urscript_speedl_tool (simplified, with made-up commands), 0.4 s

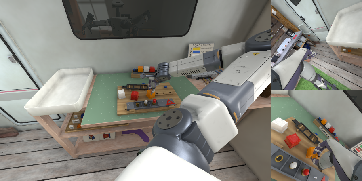R 110 441 556, 0 100 0, -13 0 99, 13, tips 15 33 124, 24 61 125, 6 61 125, -10 42 57, -22 42 51. L -493 295 210, 0 100 0, 86 0 -52, 96, tips 15 12 123, 21 -106 124, 4 -106 125, -13 -107 122, -28 -104 102. Base. Head -59 39. Camera 553, 0 63 78, 100 0 0

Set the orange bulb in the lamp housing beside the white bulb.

right: speedl(in_tool([0.191, -0.085, 0.026, 0.00, 0.00, 0.00]), a=5)
right: rq_move(254)
right: set_thumb([0.000, 0.000, 0.000])
right: set_index([0.000, 0.000, 0.000])
right: set_middle([0.000, 0.000, 0.000])
right: set_ring([0.000, 0.000, 0.000])
right: set_little([0.000, 0.000, 0.000])
left: speedl(in_tool([0.000, 0.000, 0.000, 0.00, 0.00, 0.00]), a=5)
left: rq_move(0)
left: set_thumb([0.000, 0.000, 0.000])
left: set_index([0.000, 0.000, 0.000])
left: set_middle([0.000, 0.000, 0.000])
left: set_ring([0.000, 0.000, 0.000])
left: set_little([0.000, 0.000, 0.000])
set_base([0.000, 0.000, 0.000])
set_head([0.00, 0.00])
